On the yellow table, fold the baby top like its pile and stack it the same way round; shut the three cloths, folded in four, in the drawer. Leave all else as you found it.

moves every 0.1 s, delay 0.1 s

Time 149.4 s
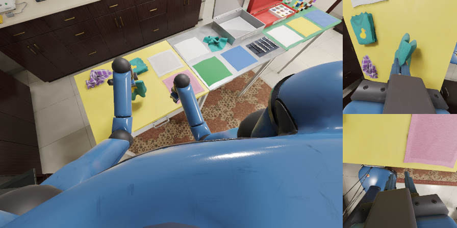C565 R509677359495598517569491572026e541650284 L441657376490594533526534410007e444637285

B539509445
B539509446
B542510445
B541510446
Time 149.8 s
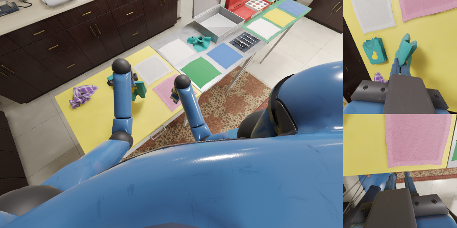C566 R511678355495599516569492572026e544651276 L443659372491594532527533410007e447638277

B537509449
B532508452
B529507455
B528507460
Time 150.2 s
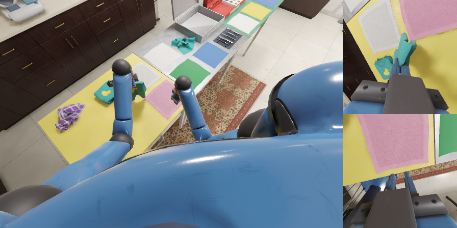C566 R511677354495598517569491572026e543651276 L443658371490594533526534410007e446639278

B526506465
B523506469
B518505474
B514504480
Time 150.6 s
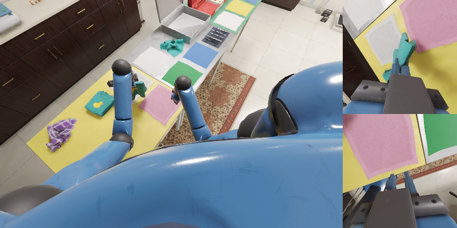C566 R512678353495599516569492572026e544651274 L443658370491594532527534410007e447639277

B509502486
B505501493
hold
hold
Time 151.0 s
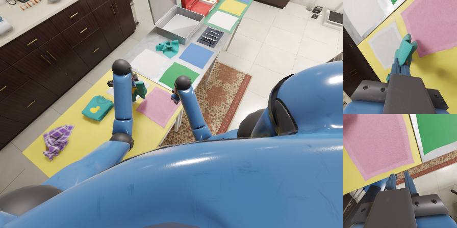C566 R511677354495598516569492572026e543651276 L443658370490594532527534410007e446639279

hold
hold
hold
L500501500
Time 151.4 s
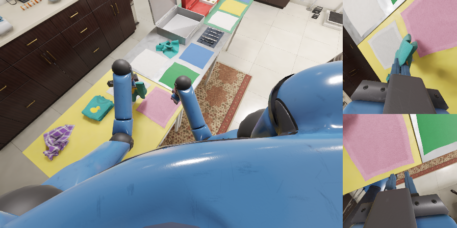C566 R511677354495598517569492572026e543651276 L443658371490594533527534410007e447639280

hold
hold
hold
hold
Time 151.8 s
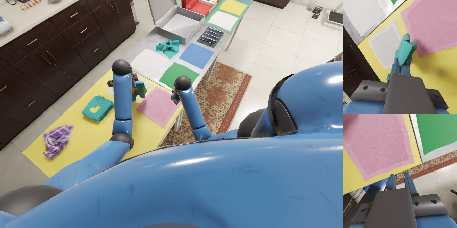C566 R511677354495598517569492572026e543651276 L443658370490594532527534410007e446639279

hold
hold
hold
hold
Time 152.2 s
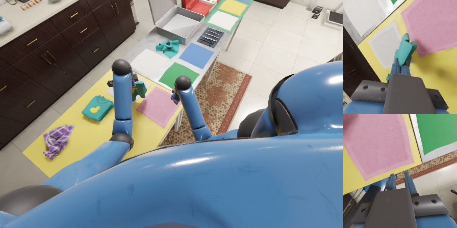C566 R511677354495598517569492572026e543651276 L443658370490594533527534410007e446639279

hold
hold
hold
hold
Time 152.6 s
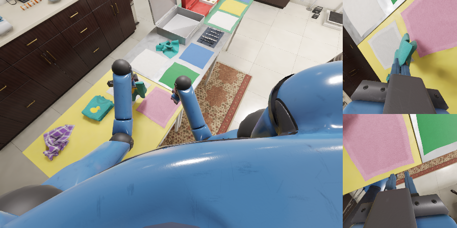C566 R511677354495598517569492572026e543651276 L443658370490594533527534410007e446639279

hold
hold
hold
hold
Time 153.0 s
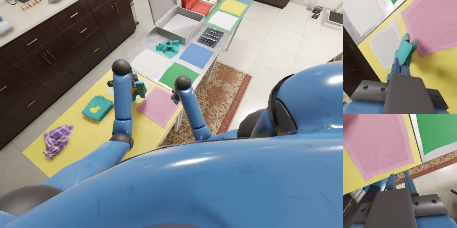C566 R511677354495598517569492572026e543651276 L443658370490594533527534410007e446639279

hold
hold
hold
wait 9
L498500500500498500500
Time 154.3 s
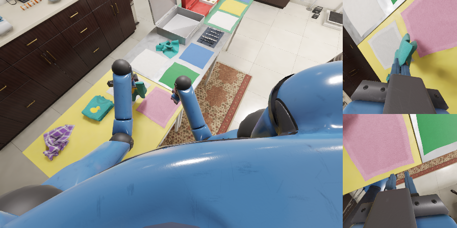C566 R511677354495598517569492572026e543651276 L443658370490594533527534410007e446639279

L495500500499494499500
L491500500499491499500
L488500500498489499500
L487500499498487499500
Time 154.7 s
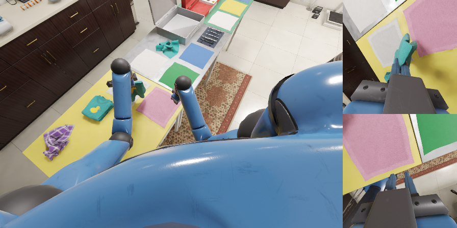C566 R511677354495598517569492572026e543651276 L441658371489594531534533412007e446638281

L486500499498486499500
L486499499498486498500
L486499500498486498500
L486500499498486499500
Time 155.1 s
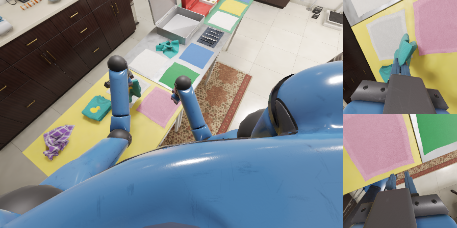C566 R511677354495598517569492572026e543651276 L435657370485596525552529420007e444637283

L486500499498486499500
L486500499498486498500
L486500499498486498500
L486500500498486499500
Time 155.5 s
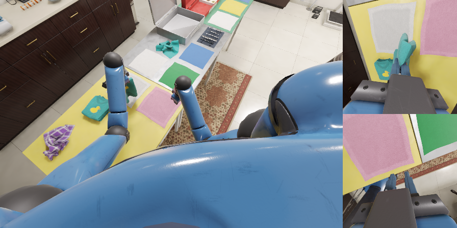C566 R511677354495598517569492572026e543651276 L429657370483597519569526432007e442634286

L486500500498487499500
L486500499499487498500
L486500499499486498500
L485500499499486498500
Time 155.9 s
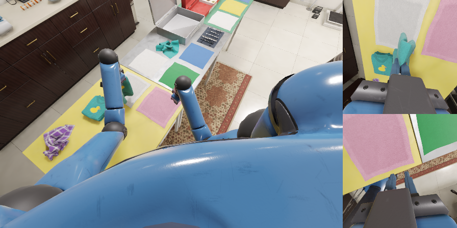C566 R511677354495598517569492572026e543651276 L422656370482597513582522447007e440632289

L485500499500486497500
L485500498501486496500
L485500498501487496500
L484500498501487496500
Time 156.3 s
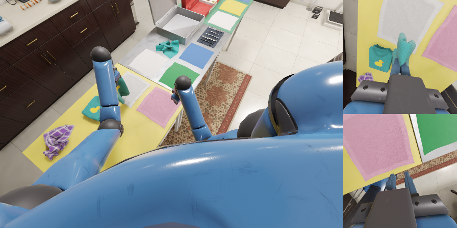C566 R511677354495598517569492572026e543651276 L416656370484598509592518465007e436630291

L484501499502486496500
L484501499502486497500
L485500499501487497500
L484500498501487496500
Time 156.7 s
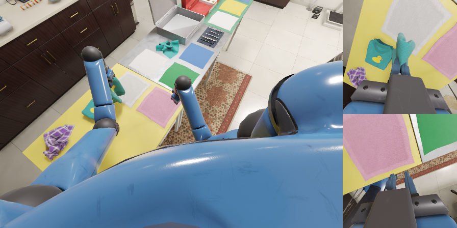C566 R511677354495598517569492572026e543651276 L409656369488599508598513485007e432629292

L484500498501486496500
L485501498501486496500
L485500499502487496500
L486500499502487496500
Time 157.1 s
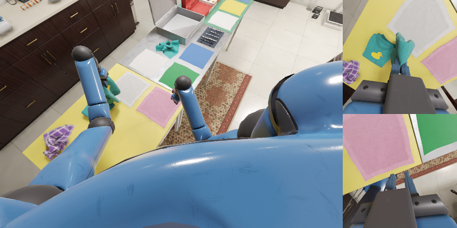C566 R511677354495598517569492572026e543651276 L402656369492599507600507506007e428627293

L486501499501486497500
L487501499501486497500
L488501499502487496500
L488501500502487496500
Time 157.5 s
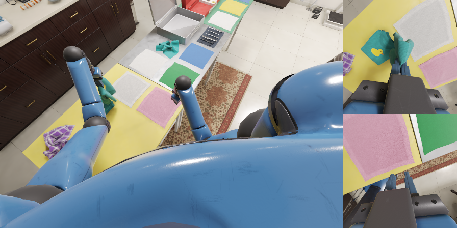C566 R511677354495598517569492572026e543651276 L396656368496600508596502526007e424626293

L488500500502487496500
L488500499502486496500
L489501499502486495500
L489501500501487495500
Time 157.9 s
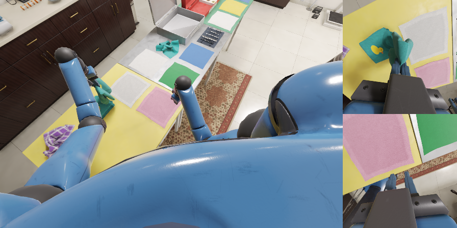C566 R511677354495598517569492572026e543651276 L391656368501599510589495545007e420625292

L489500500501487496500
L489501499502487496500
L490501500502487496500
L491501500502487496500
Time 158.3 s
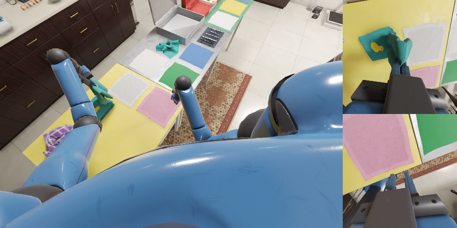C566 R511677354495598517569492572026e543651276 L386656368505599513578488562007e416624292

L491500500502486496500
L491501499502486496500
L490501500502487496500
L492501500502487496500
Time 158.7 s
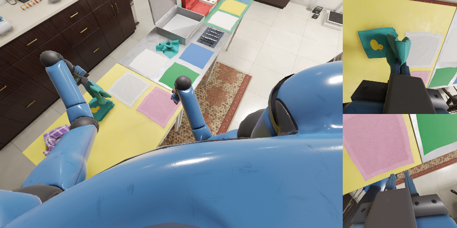C566 R511677354495598517569492572026e543651276 L382656368508598517562482576007e413623291

L493500500501488496500
L494501500501491497500
L496501500501493498500
L498501500
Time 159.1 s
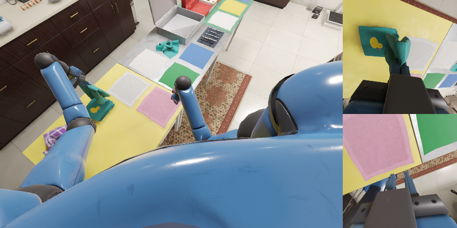C566 R511677354495598517569492572026e544651276 L378656368511597521547477585006e411623290

hold
hold
hold
hold
